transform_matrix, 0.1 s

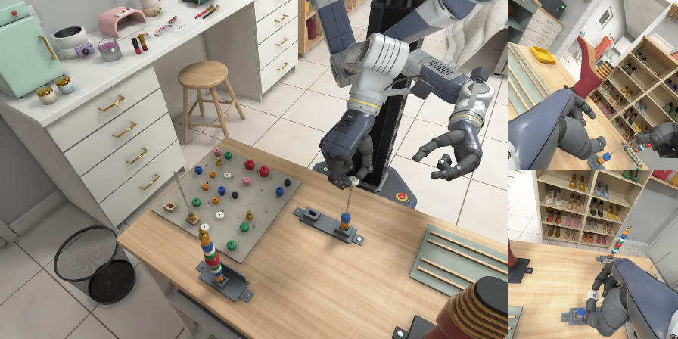R 564 127 174, 13 29 -95, 91 -42 0, 7, tips 18 30 107, 18 61 109, 6 45 65, -10 42 57, -22 41 52. L 445 236 172, 78 -60 -18, -61 -79 0, 21, tips 15 -21 125, 15 -72 125, 6 -44 74, -10 -40 66, -22 -39 60. Base. Camera 992 237 652, -55 -45 -71, -55 83 -9
right matrix: 0.397 0.908 0.135 0.564 0.861 -0.420 0.287 0.127 0.317 0.002 -0.948 0.174; gripper: 0.007; thumb: 0.018 0.030 0.107; index: 0.018 0.061 0.109; middle: 0.006 0.045 0.065; ring: -0.010 0.042 0.057; little: -0.022 0.041 0.052
left matrix: 0.142 -0.607 0.782 0.445 -0.104 -0.795 -0.598 0.236 0.984 0.003 -0.176 0.172; gripper: 0.021; thumb: 0.015 -0.021 0.125; index: 0.015 -0.072 0.125; middle: 0.006 -0.044 0.074; ring: -0.010 -0.040 0.066; little: -0.022 -0.039 0.060
base: 0.000 0.000 0.000

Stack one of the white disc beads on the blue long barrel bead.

right matrix: 0.398 0.908 0.133 0.564 0.861 -0.420 0.286 0.126 0.316 0.001 -0.949 0.147; gripper: 0.000; thumb: 0.017 0.033 0.105; index: 0.019 0.056 0.106; little: -0.021 0.040 0.052
left matrix: 0.143 -0.607 0.782 0.445 -0.105 -0.795 -0.598 0.236 0.984 0.003 -0.177 0.172; little: -0.021 -0.039 0.060
